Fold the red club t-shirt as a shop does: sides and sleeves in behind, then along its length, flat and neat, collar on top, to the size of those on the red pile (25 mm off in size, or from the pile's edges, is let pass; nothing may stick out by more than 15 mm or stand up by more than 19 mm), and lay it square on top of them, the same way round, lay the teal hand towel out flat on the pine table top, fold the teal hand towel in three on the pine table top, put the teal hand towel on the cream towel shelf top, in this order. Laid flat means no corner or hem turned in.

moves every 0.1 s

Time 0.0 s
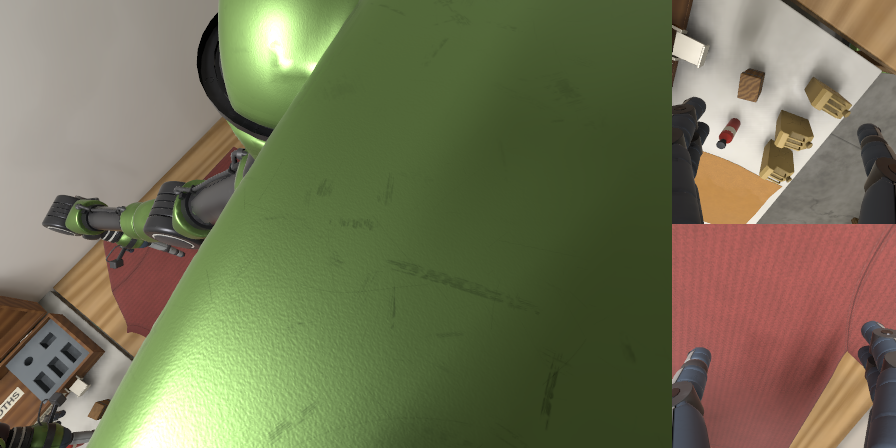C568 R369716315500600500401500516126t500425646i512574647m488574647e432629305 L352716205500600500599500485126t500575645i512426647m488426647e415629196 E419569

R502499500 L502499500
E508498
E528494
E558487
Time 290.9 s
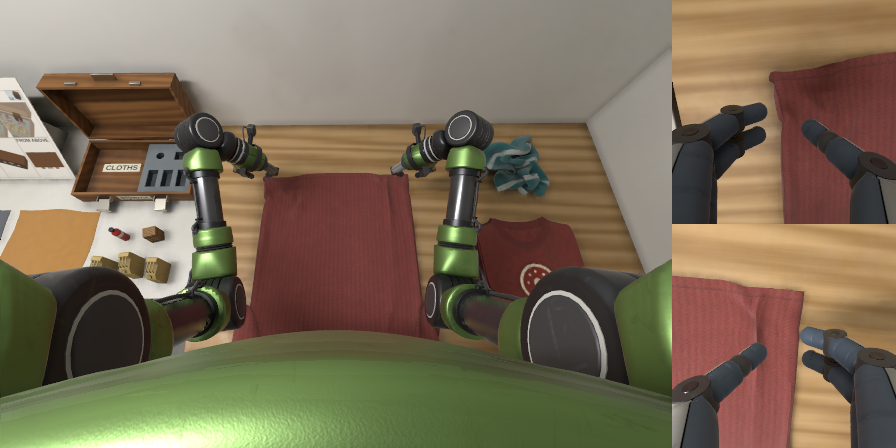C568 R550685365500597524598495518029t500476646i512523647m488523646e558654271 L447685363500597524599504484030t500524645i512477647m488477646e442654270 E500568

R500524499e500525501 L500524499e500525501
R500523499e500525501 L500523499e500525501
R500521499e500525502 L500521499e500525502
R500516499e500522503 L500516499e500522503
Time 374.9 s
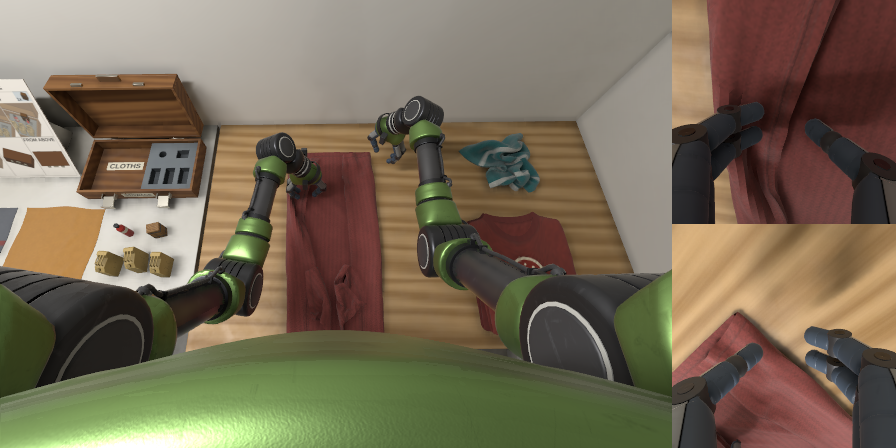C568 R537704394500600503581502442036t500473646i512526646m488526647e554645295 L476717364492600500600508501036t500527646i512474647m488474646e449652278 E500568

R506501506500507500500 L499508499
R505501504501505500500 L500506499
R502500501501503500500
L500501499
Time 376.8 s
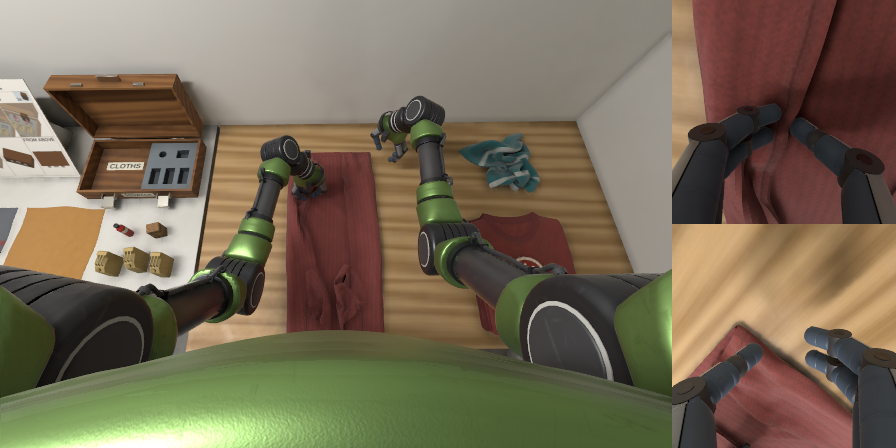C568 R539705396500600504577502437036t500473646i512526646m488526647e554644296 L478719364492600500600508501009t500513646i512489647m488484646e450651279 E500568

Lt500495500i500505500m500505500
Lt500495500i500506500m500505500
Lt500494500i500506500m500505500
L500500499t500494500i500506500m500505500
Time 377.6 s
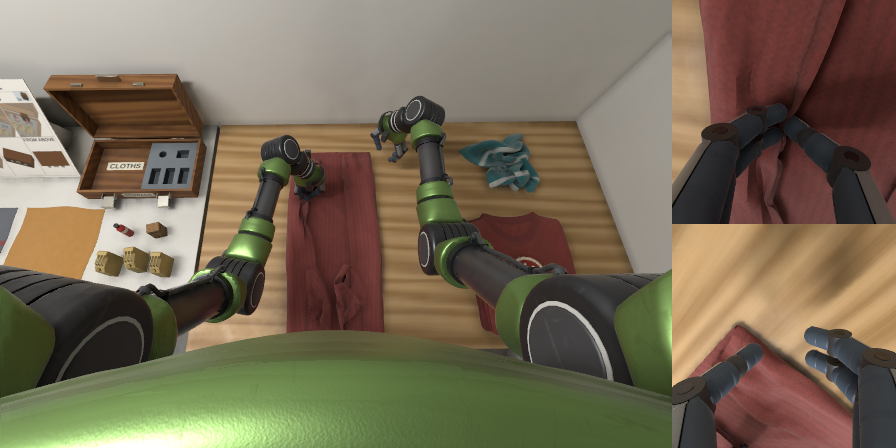C568 R539705396500600504577502437036t500473646i512526646m488526647e554644296 L478719364492600500600508501000t500508647i512494648m488492648e450651279 E500568

Lm500508498
Lt500489495i500509496m500507496
Lt500478489i500517492m500515492
Lt500469481i500524486m500522487
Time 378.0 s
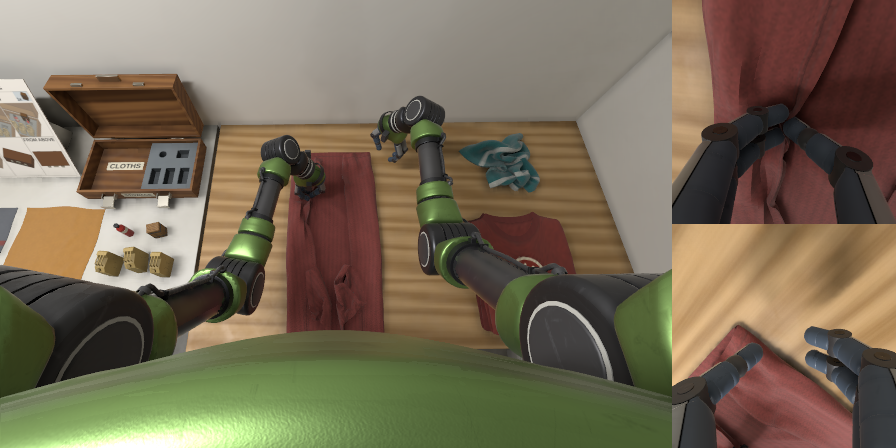C568 R539705396500600504577502437036t500473646i512526646m488526647e554644296 L478719364492600500600508501000t500506646i512496647m488495647e450651279 E500568

Lt500469480i500525486m500523487
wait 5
L501499499500500501500
L502498499
L504496499500500503500
L505495499500500504500
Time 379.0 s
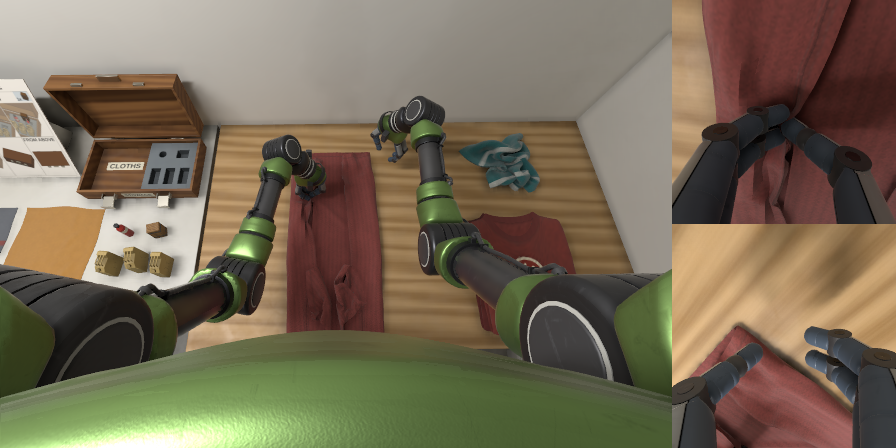C568 R539705396500600504577502437036t500473646i512526646m488526647e554644296 L479718364491600500600509501000t500506645i512496647m488495646e450651279 E500568

L507495499500500505500
L508496499500500506500
L509497499500500506500
L510498500500500507500
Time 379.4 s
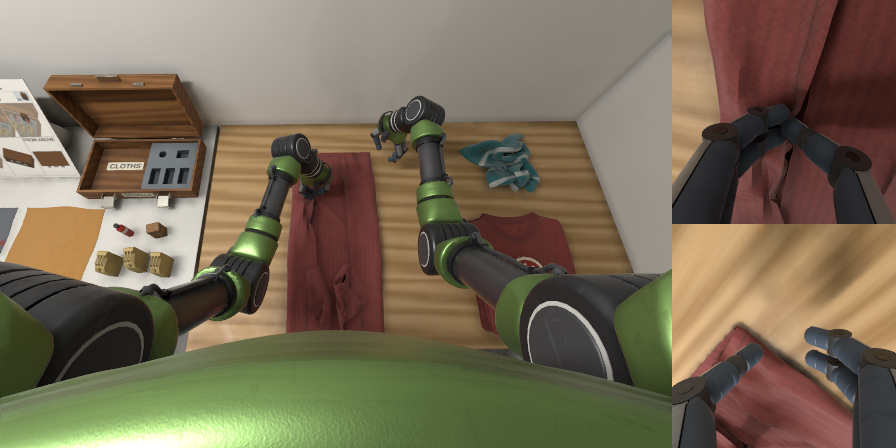C568 R539705396500600504577502437036t500473646i512526646m488526647e554644296 L481717364484599500599516501000t500506645i512496647m488495646e452651280 E500568

L510499500500500507500
L510500500500500506500
L508500499500499505500
L506500499500499504500
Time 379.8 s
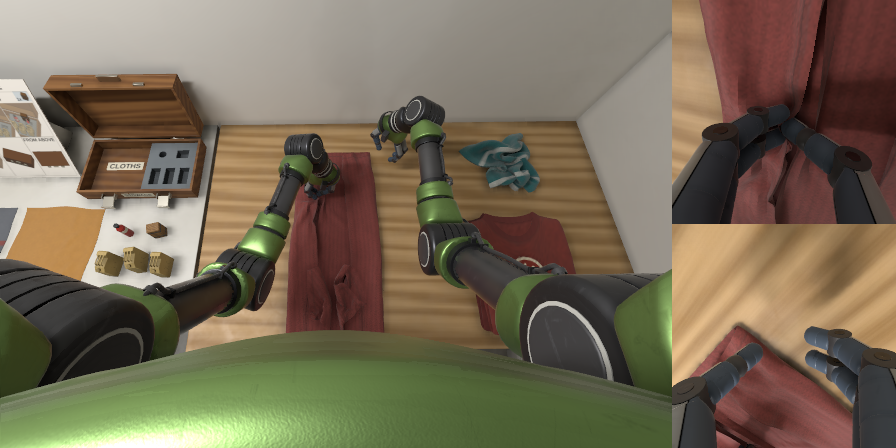C568 R539705396500600504577502437036t500473646i512526646m488526647e554644296 L485717364476597500597524501000t500506645i512496647m488495646e455650282 E500568

hold
hold
L500499499
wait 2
Rt500498500i500502500m500502500 Lt500475484i500520488m500518490
L499499499500500499500t500493493i500503495m500502496
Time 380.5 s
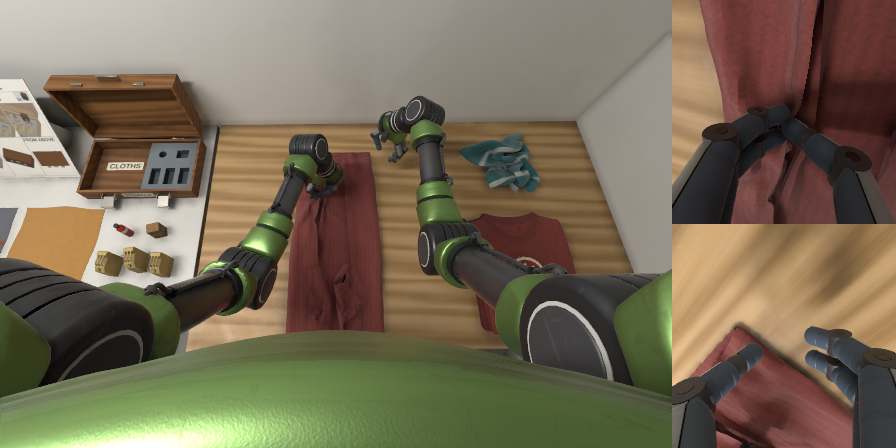C568 R539705396500600504577502437037t500472646i512526646m488526647e554644296 L485717364474597499597526502000t500506645i512496647m488495646e456650282 E500568

Rt500499500 L498499499t500515499i500486499m500484500
L497499499500500498500t500520501i500479500m500480501
L497499499500500497500t500525502i500475501m500477502
L497499499501500496500t500514501i500485501m500487501
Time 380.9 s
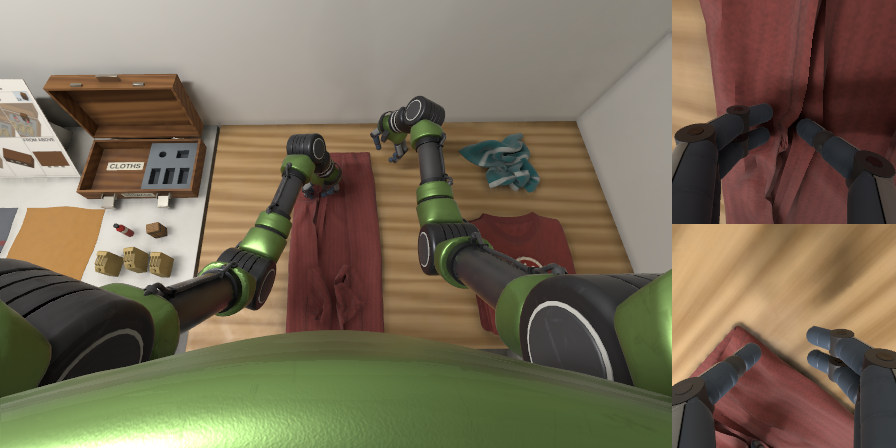C568 R539705396500600504577502437040t500471646i512528646m488528647e554644296 L485717364476597499597524502029t500524645i512478646m488477647e455650282 E500568

L497497499501500496500t500506500i500494500m500495500
L497495499500500497500
L498490499500499497500
L498485499500498496500
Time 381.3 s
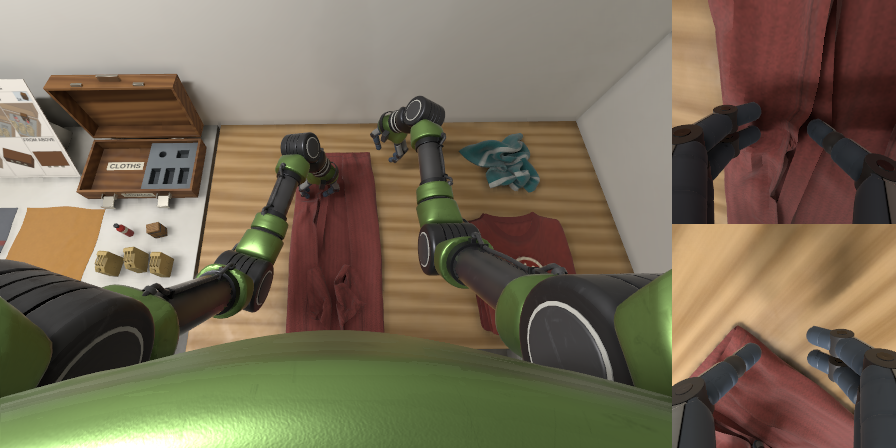C568 R539705396500600504577502437040t500471646i512528646m488528647e554644296 L484716364480598500598520502040t500529645i512472646m488472647e454650281 E500568

L498482499501497496500
L498481499501497496500
L498485500501496497500
L497488501501495497500
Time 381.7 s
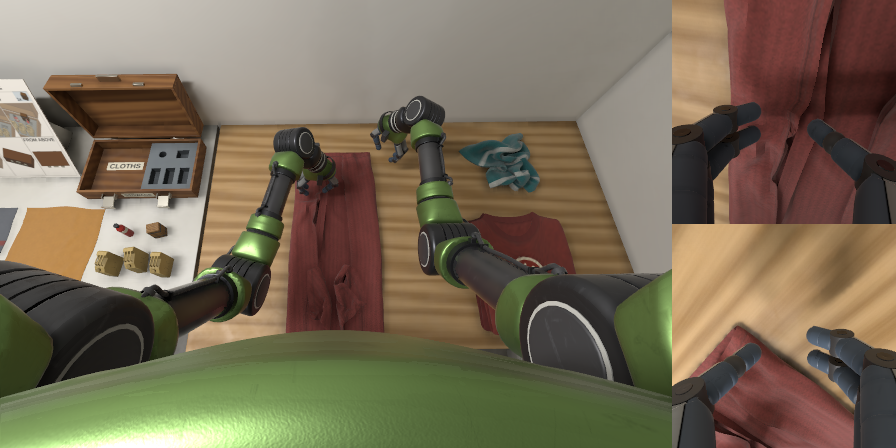C568 R539705396500600504577502437040t500471646i512528646m488528647e554644296 L484710364485599500599515506040t500529645i512472646m488472647e452651279 E500568

L495492505501494497500
L493494509501492496500
L492495514501489496500
L491495518502487496500
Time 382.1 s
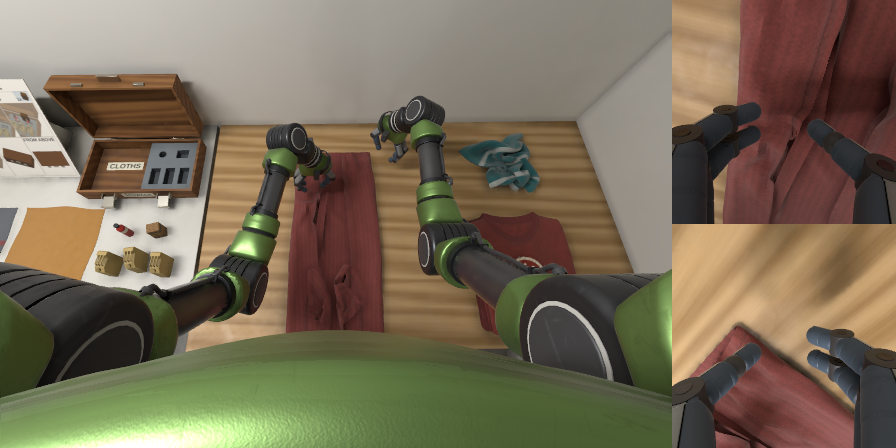C568 R539705396500600504577502437040t500471646i512528646m488528647e554644296 L482708367490599500598510515040t500529645i512472646m488472647e451651280 E500568

R499499499 L489495522502486497500
R498500499500501500500 L489496523503485497500
R496500500500502500500 L489497524502484497500
R495501500499503500500 L490497524502484497500
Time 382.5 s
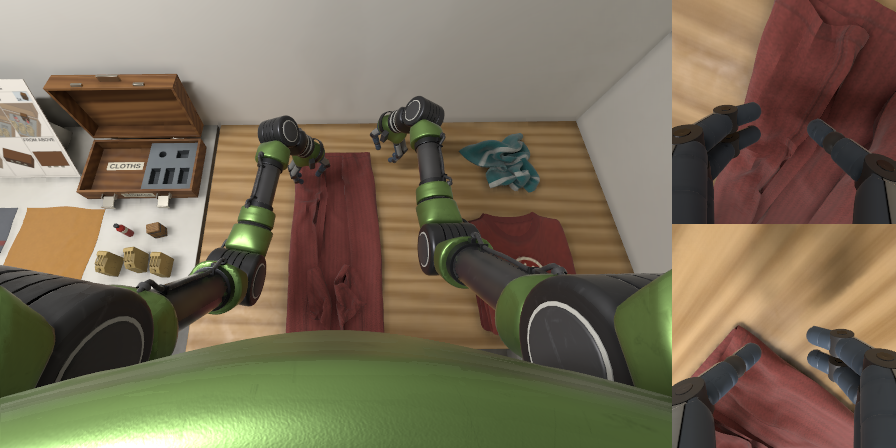C568 R538705396500600504577502436040t500471646i512528646m488528647e554644296 L478706375494600501594506533040t500529645i512472646m488472647e450650283 E500568

R493501501499503500500 L491497523502484497500
R492501501500504500500 L492499521502484498500
R490501501500505500500 L493499518502485498500
R488501501500506500500 L494499516501485498500
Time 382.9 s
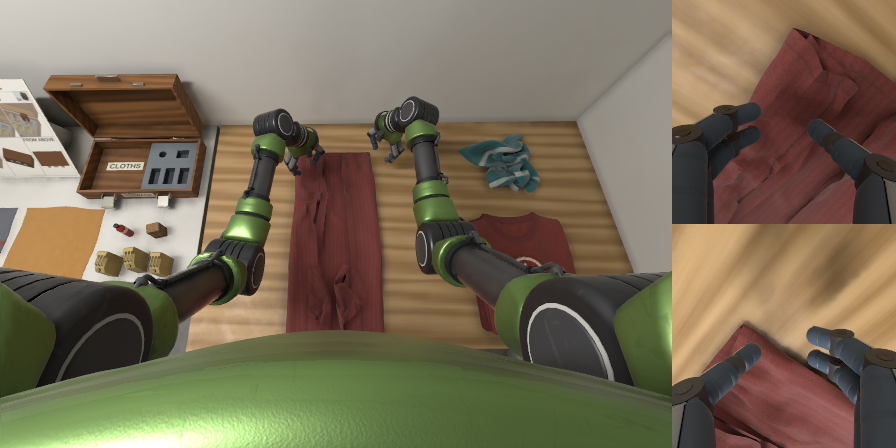C568 R536706396500600503574502432040t500471646i512528646m488528647e553644296 L475706383496600501586502551040t500529645i512472646m488472647e450648287 E500568

R487502502499507500500 L495500515501485498500
R486502502499507500500 L495501515500485498500
R485502502500507501500 L496502514500485498500
R485503502500508501500 L496503513500485499500
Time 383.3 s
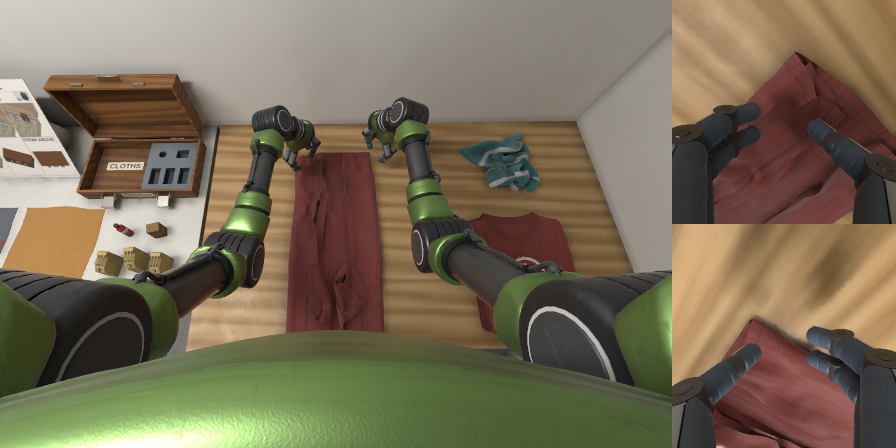C568 R531707397500600502568501426040t500471646i512528646m488528647e551643297 L474707389499600501575500566040t500529645i512472646m488472647e450646291 E500568

R484503502500509500500 L496503513500485499500
R483503502499509500500 L497503513500485499500
R484503502499508500500 L497504511500485499500
R485503502499507500500 L498504510500486500500
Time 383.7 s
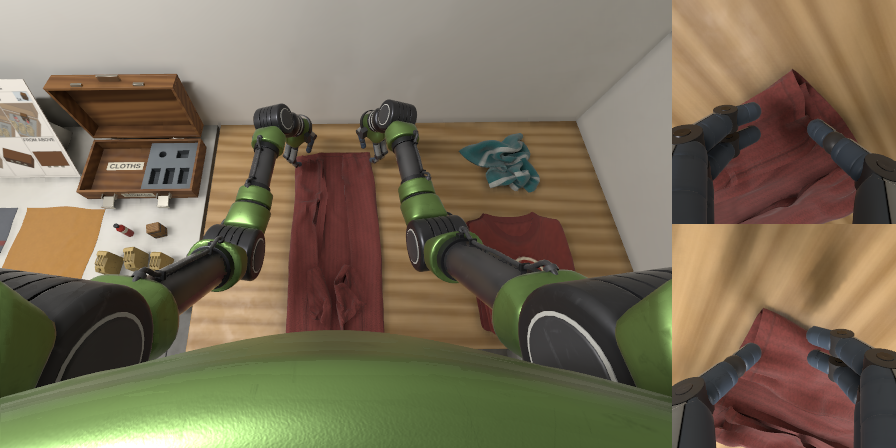C568 R525708398500600501559501420040t500471646i512528646m488528647e548643298 L472708394500600500562500579040t500529645i512472646m488472647e451645294 E500568

R488502502500506500500 L499503508500489500500
R491501501500505500500 L500502505500492500500
R495500500 L500501502
hold
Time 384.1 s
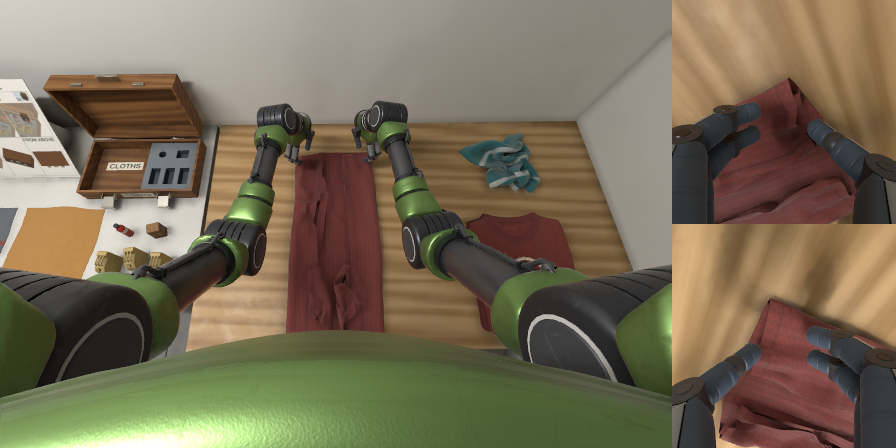C568 R522709399500600500554500416040t500471646i512528646m488528647e546642299 L472709396500600500552500585040t500529645i512472646m488472647e451644295 E500568

R500499499
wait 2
R500501499 L500501499
R500504499499500500500 L500504499499500500500
R499507499499500499500 L501507499
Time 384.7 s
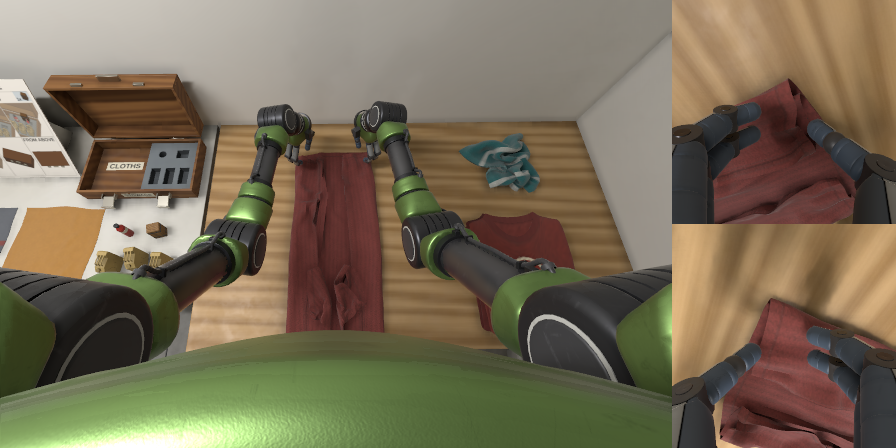C568 R522710399500600500554500416040t500471646i512528646m488528647e546642299 L472710396500600500552500585040t500529645i512472646m488472647e451644296 E500568

R499509499498500499500 L501509500499500501500
R498511499 L502511499499500501500
R498511500499500499500 L502511499498500502500
R498511500499500499500 L502511499
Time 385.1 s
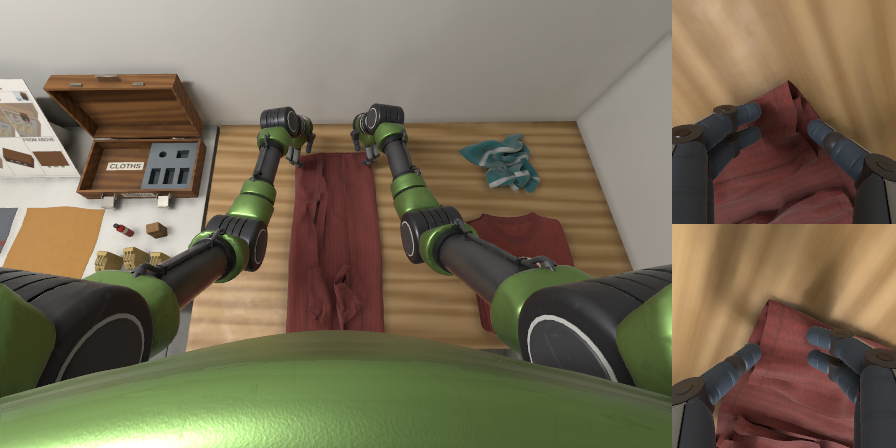C568 R521714399501600498554498416040t500471646i512528646m488528647e545640302 L473714396499600498552502585040t500529645i512472646m488472647e452642298 E500568

R499511499498500499500 L502511499498500501500
R499511499498500499500 L501511499
R499510499 L501511499499500501500
R498508500499500499500 L501509499499500501500
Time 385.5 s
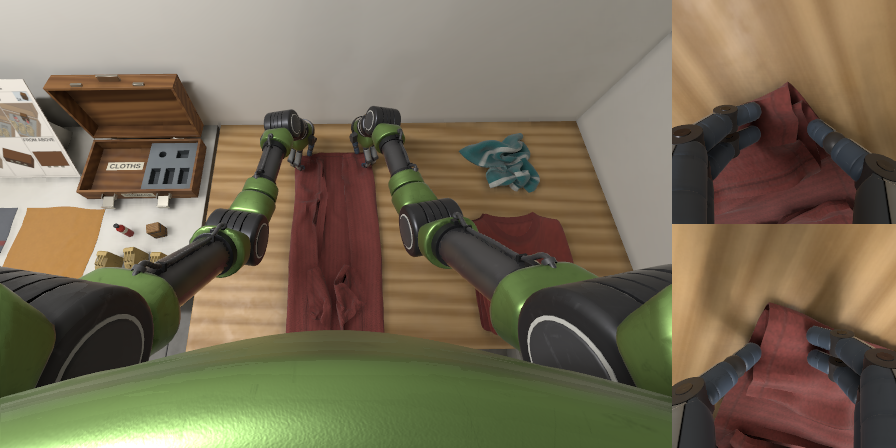C568 R521718399502600496554495416040t500471646i512528646m488528647e545638304 L473718396498600496552505585040t500529645i512472646m488472647e452641300 E500568

R499507499 L501506499
L501503499
hold
R500502498t500499500 Lt500500501
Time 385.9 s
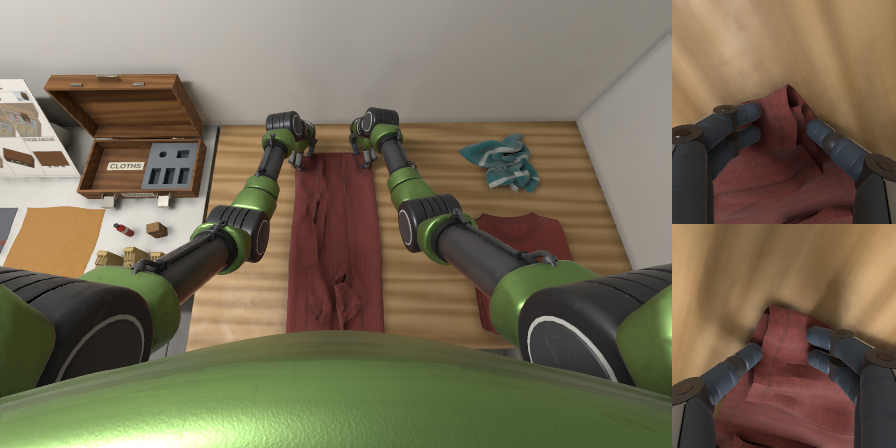C568 R520719400503600495554495416039t500472645i512528646m488528647e544637306 L473720397497600496552505585040t500529645i512472646m488472647e453640302 E500568

hold
hold
R501502497t500503501i500496501m500495500 L499502496t500497500i500504500m500505500
R502502495t500504501 L497502495t500495500
R503502493t500504500i500495500m500495500 L496502493i500504500m500505500
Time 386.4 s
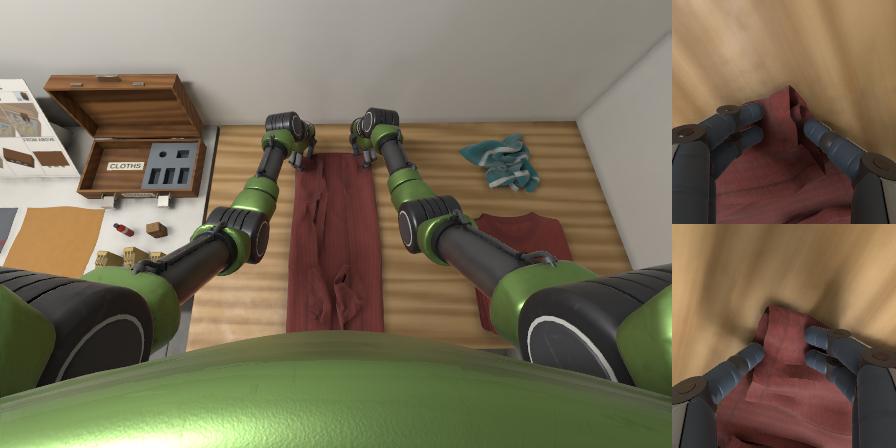C568 R521719399503600496554495416034t500474646i512525647m488525647e544637306 L473719396497600496552505585033t500525645i512475646m488475647e453640301 E500568

R504502492t500505500i500494500m500495500 L496502493t500495500i500504500m500505500
R504502492t500505500i500494500m500495500 L496502493t500495500i500504500m500505500
R504502493t500505500i500495500m500495500 L497502493i500504500m500505500
R504502494t500505500i500495500m500495500 L497502493t500495500i500504500m500505500
